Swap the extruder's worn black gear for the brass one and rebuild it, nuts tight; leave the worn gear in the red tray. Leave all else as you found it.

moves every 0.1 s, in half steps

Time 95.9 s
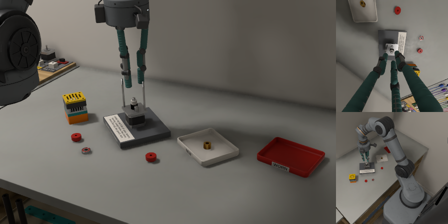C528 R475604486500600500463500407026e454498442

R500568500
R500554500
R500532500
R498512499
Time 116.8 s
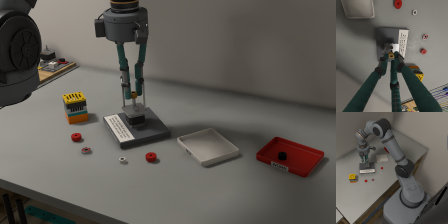C528 R473611488500600500463500407020e455501445

R500508500
R500508500
hold
hold
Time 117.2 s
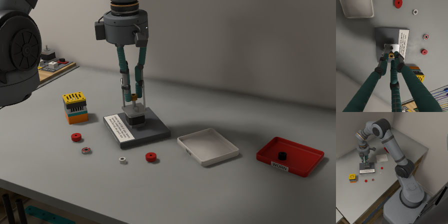C528 R473612488500600500463500407020e455502446

hold
R500514500
R500530500
R500534500
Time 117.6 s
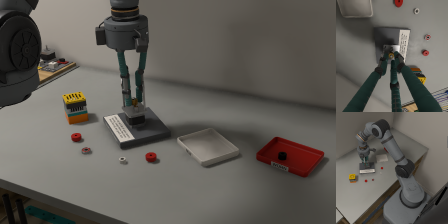C528 R473617488500600500463500407020e456503447

R500526500
R498514499
hold
hold
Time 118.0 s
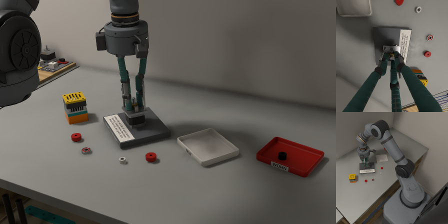C528 R473619488500600500463500407021e457505448

R498504499500500500510
R500504500500500500509
hold
hold
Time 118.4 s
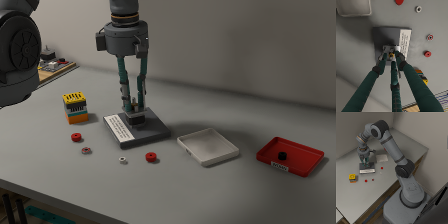C528 R473619488500600500463500407029e456505449

R501494498
R501478498
R500448500
R499416502
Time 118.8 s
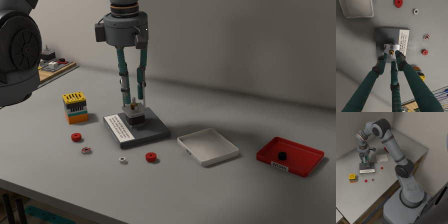C528 R473611488500600500463501407030e455502446

R500406500500500500496
R501414498
R499436483
R497460455
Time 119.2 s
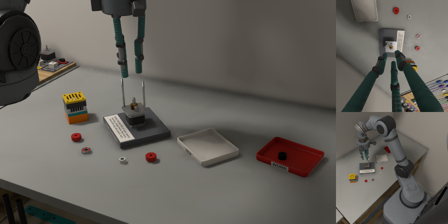C528 R473595486500600501463501407029e452494439

R493482420
R492498393
R490518386
R488544390
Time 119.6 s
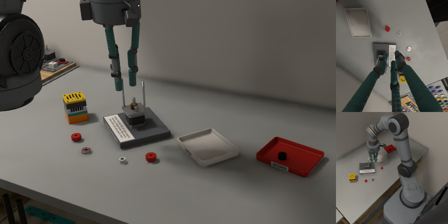C528 R471596463501600501463502407026e450487423

R489572407
R492594431
R495606456e541540538
R498608479
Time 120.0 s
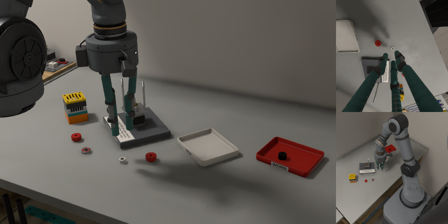C528 R470617450500600500463500407026e456490423

R499592491
R498562499
R499534502
R500516500500498500500
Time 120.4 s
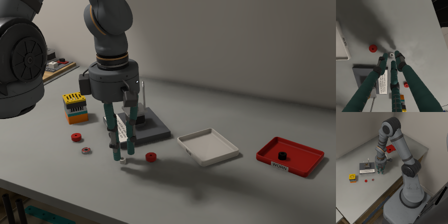C528 R470630449500600500463500407026e461500433

R500508500
hold
hold
R500498500
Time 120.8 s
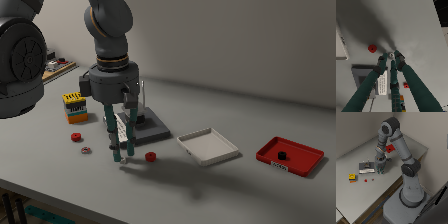C528 R470630450500600500463500407026e462500433

hold
hold
R500508500
R500514500
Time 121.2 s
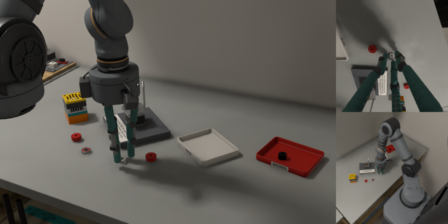C528 R470631449500600500463500407026e462501434

R500520500
R500520500
R500514500
hold
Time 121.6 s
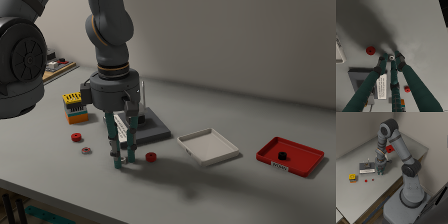C528 R470634449500600500463500407026e463504436

R500502500502500501483
hold
hold
hold
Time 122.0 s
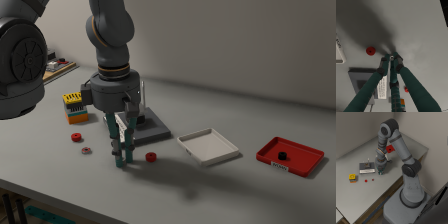C528 R470635449500600501463501407014e463504436

hold
hold
R502500501500500500494
hold
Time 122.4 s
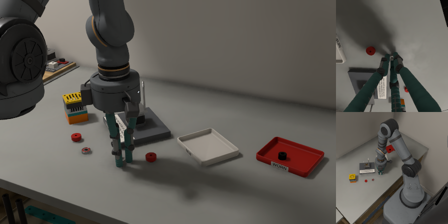C528 R470635449500600501463500407013e463504436

hold
hold
R500482500
R500460500
R499428504
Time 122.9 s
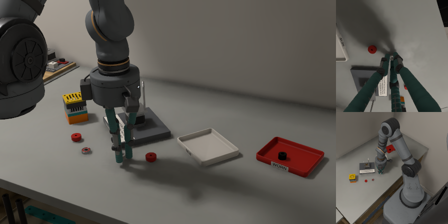C528 R470630450500600501463501407013e462500433

R501402509
R505388525
R506386542
R509394564
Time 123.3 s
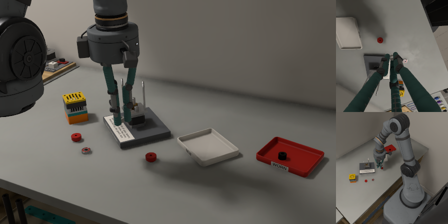C528 R471607455500600501463501407013e454488421

R513406579
R514424597498502499500
R515444607
R513474605
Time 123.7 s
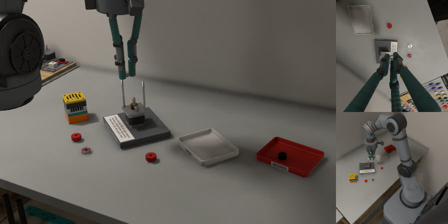C528 R473590474500600500463500407013e451489427

R512504590
R508540555
R504566522
R501578504
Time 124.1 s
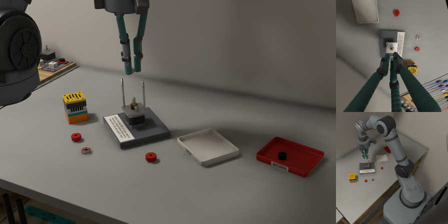C528 R475597486500600499463499407013e454496439

R500574500
R500554500
R500530500
R499514497
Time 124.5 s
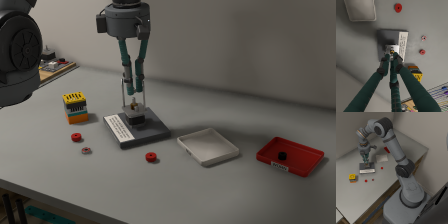C528 R475609487500600500463500407013e456500443

R500508500
R500504500
hold
R500502500
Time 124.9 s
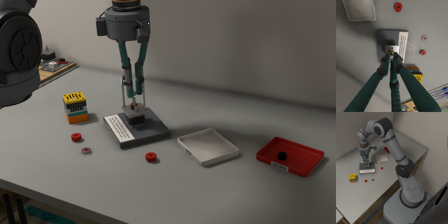C528 R475610487500600500463500407013e456500444

hold
hold
hold
R503504499
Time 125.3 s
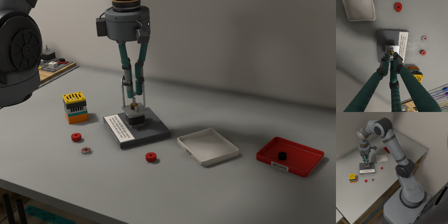C528 R475610487500600500463500407013e456500444

R503508499
R501510498
R500510500
R500508500
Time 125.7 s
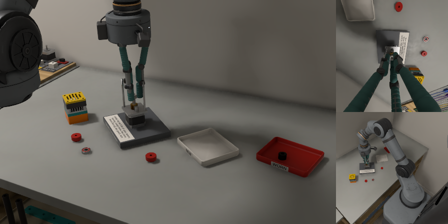C528 R475612486500600500463500407013e456501444

R500506500
hold
R500502500
hold
hold
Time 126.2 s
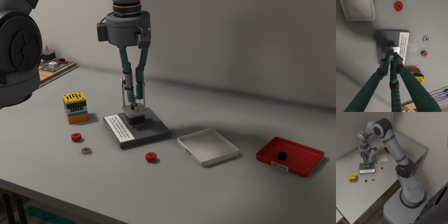C528 R475613486500600500463500407013e457502445

R500508500
R500516500
R500518500
R500514500
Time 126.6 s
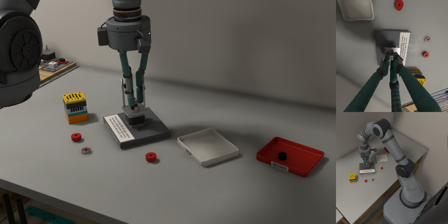C528 R475616486500600500463500407013e457503446

hold
hold
R500502500500500500510
hold
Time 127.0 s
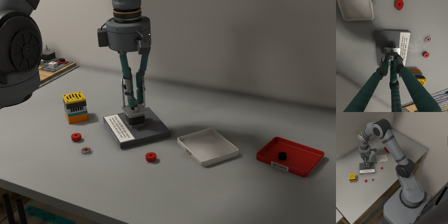C528 R475616486500600501463501407017e457503446

hold
hold
R500498500
R500484500
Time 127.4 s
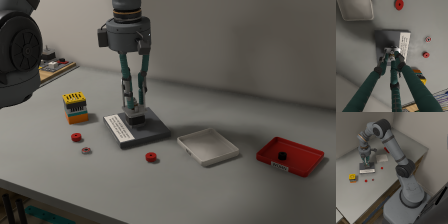C528 R475616486500600500463500407023e457503446

R500466500
R500436500
R500410500500500500508
R501406498
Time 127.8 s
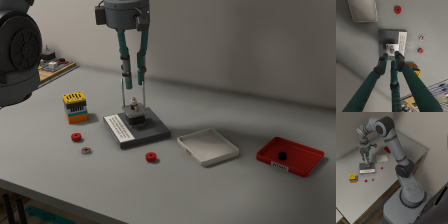C528 R475603486500600501463501407025e455497441

R495420494
R475446480
R452472460
R431502439
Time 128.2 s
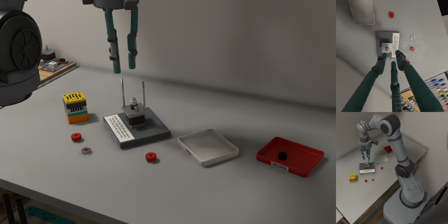C528 R468591480500600501463501407031e449490433

R422528427
R425556431497500501500
R433574439
R446592452
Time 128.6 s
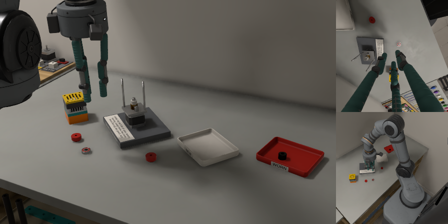C528 R452604466501600500463501407031e443486427

R459602464
R474604475e508544561
R485596487
R494572494
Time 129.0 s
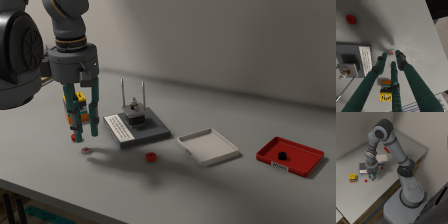C528 R447626461500600499463500407031e444495440

R498546499
R500524500
R500510500
hold
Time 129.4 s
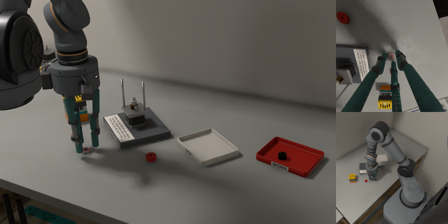C528 R447631461500600500463500407031e445500445

hold
R502506501
R503514497
R503518497
R501518498
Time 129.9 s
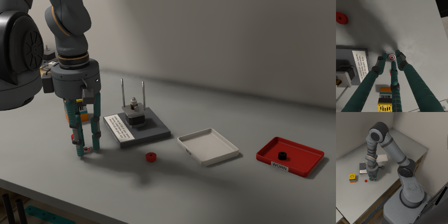C528 R448633461500600500463500407031e445502446

hold
R497504501
R500502500
R500502500500500500482
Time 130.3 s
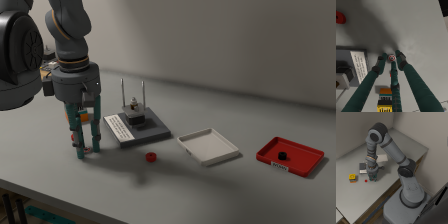C528 R448634461500600500463500407031e445503447

hold
hold
hold
hold
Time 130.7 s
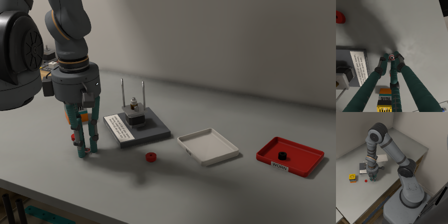C528 R447634461500600500463500407021e445503447

hold
hold
R500500500500500500490
hold
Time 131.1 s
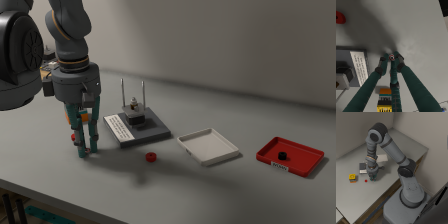C528 R447634461500600500463500407020e445503447

hold
hold
hold
R500484500
R502464501
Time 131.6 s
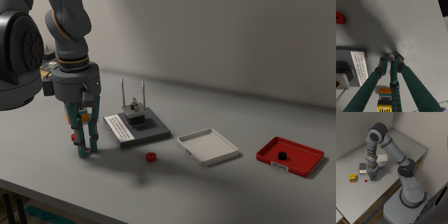C528 R448633461500600500463500407020e445502446

R503432503
R508406507
R518392516
R529390528
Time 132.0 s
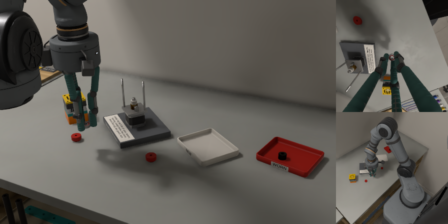C528 R449615463500600501463501407020e444490433

R544396541
R555406553
R568422563
R577440570
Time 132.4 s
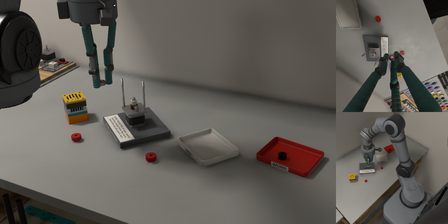C528 R460594473499600500463500407020e446487427

R577472570
R568502563
R546540542
R523566522
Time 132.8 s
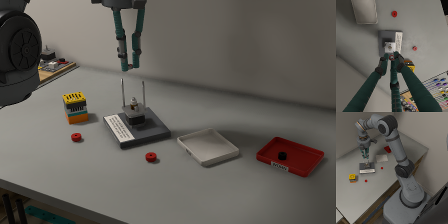C528 R474593485499600499463499407020e453494438

R510576509
R504570501
R500550500
R500528500
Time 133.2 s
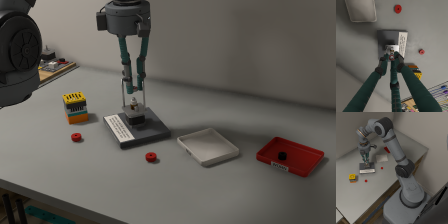C528 R475607486500600500463500407020e456499443

R498512499
R500508500
hold
R500504500
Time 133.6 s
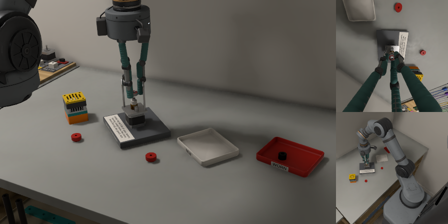C528 R475610487500600500463500407020e456500444

hold
hold
hold
R500504500
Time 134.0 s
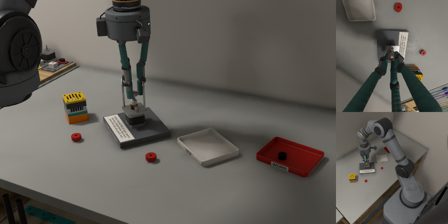C528 R475610487500600500463500407020e456500444

R500508500
R500512500
R500512500
R501512498
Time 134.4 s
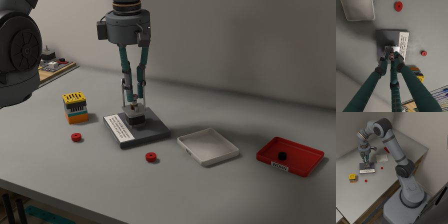C528 R475612487500600500463500407020e456501445

R500512500
R500508500
hold
hold
R500502500500500500510
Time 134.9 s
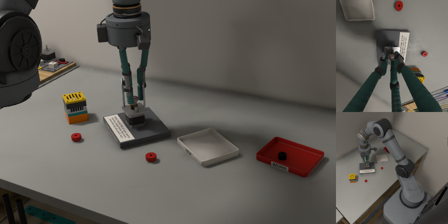C528 R475613486500600500463500407020e457502445

R500502500500500500509
hold
hold
R500490500
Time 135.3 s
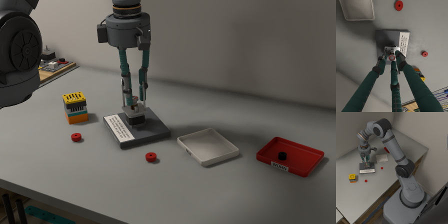C528 R475614486500600500463500407029e457502445

R500476500
R500450500
R500420500
R497410501498500499540
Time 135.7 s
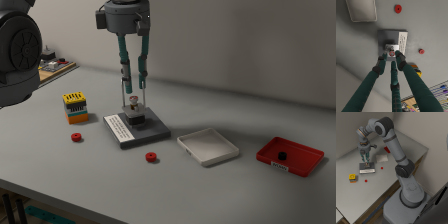C528 R475603486500600501463501407029e454497441

R491424503498500499540
R469452513498500499540
R437482527500500500540
R410506539500500500534
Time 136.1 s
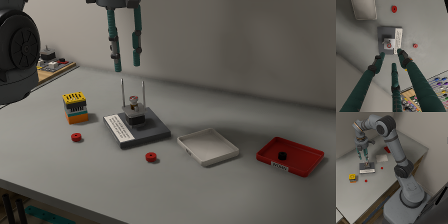C528 R468592489500600501463501407049e448493439

R396522543
R392538544
R395550543
R405560537
